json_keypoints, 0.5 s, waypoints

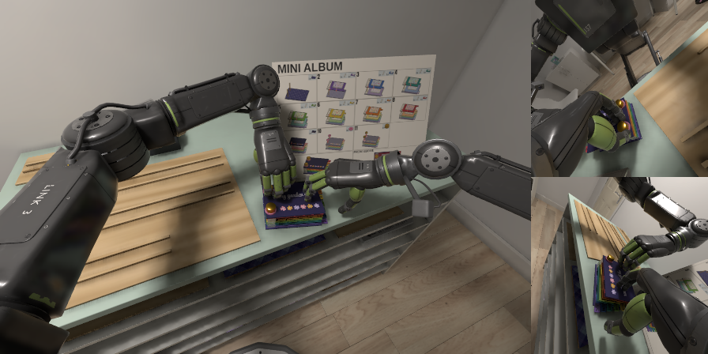R 440 -97 849, 7 26 -96, 18 95 27, 67, tips 15 6 124, 23 88 125, 7 88 125, -10 40 66, -21 39 59. L 459 38 865, -1 -2 -100, 93 36 -2, 19, tips 19 -29 124, 22 -61 124, 4 -66 125, -13 -59 122, -28 -61 110. Base. Head 6 46. Camera 99 7 1268, 69 7 -72, 10 -100 0
{"right": {"points": [431.3, -128.4, 964.8, 431.9, -138.8, 837.5, 447.5, -56.1, 860.8], "thumb": [15.2, 5.8, 124.4], "index": [23.3, 87.8, 124.9], "middle": [6.6, 88.4, 124.9], "ring": [-9.7, 40.1, 65.7], "little": [-21.1, 38.8, 59.5]}, "left": {"points": [459.9, 40.5, 984.9, 477.3, 44.9, 864.6, 440.4, 30.8, 865.2], "thumb": [18.8, -28.9, 124.1], "index": [21.6, -60.9, 124.5], "middle": [4.2, -65.7, 125.5], "ring": [-12.7, -59.2, 121.6], "little": [-28.0, -61.4, 109.7]}, "base": [0.0, 0.0, 0.000], "head": [0.100, 0.799]}

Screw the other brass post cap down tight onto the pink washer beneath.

{"right": {"points": [431.7, -124.8, 947.8, 429.7, -134.8, 822.9, 443.0, -65.4, 838.0], "thumb": [15.2, 5.8, 124.5], "index": [23.3, 87.9, 124.9], "middle": [5.5, 76.9, 127.3], "ring": [-9.8, 40.3, 65.5], "little": [-20.8, 38.8, 59.5]}, "left": {"points": [459.6, 41.0, 985.3, 469.3, 60.8, 864.8, 448.5, 16.4, 865.9], "thumb": [14.7, -24.4, 124.1], "index": [21.2, -68.6, 125.3], "middle": [4.2, -69.1, 125.5], "ring": [-12.7, -68.3, 121.6], "little": [-27.0, -71.3, 108.7]}}
